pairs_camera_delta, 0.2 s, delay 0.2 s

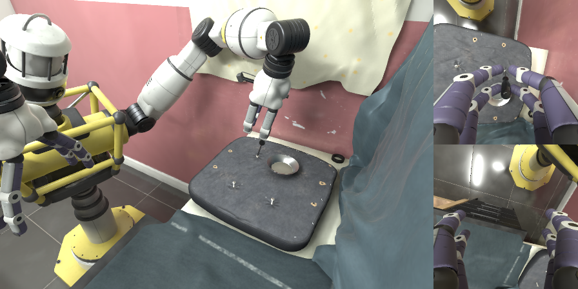R -445 115 626, 0 82 58, 24 -56 79, 202, tips 29 -117 235, 29 116 235, -29 116 235, -29 -116 235. L 154 -63 870, -8 64 77, 41 -68 61, 11, tips 29 19 235, 29 -18 235, -29 -22 235, -29 24 235. Camera 672, 0 -82 -58

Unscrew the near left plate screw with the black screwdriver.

R: position x=+1 y=+0 z=+0 index index_x=+0 index_y=+0 index_z=+0 middle middle_x=+0 middle_y=+0 middle_z=+0 ring ring_x=+0 ring_y=+0 ring_z=+0 | L: position x=-3 y=+12 z=-5 rotation rx=+1.5 ry=-15.7 rz=-17.6 grip=+1 thumb thumb_x=+0 thumb_y=+0 thumb_z=+0 index index_x=+0 index_y=+0 index_z=+0 middle middle_x=+0 middle_y=+48 middle_z=-26 ring ring_x=+0 ring_y=-50 ring_z=-26
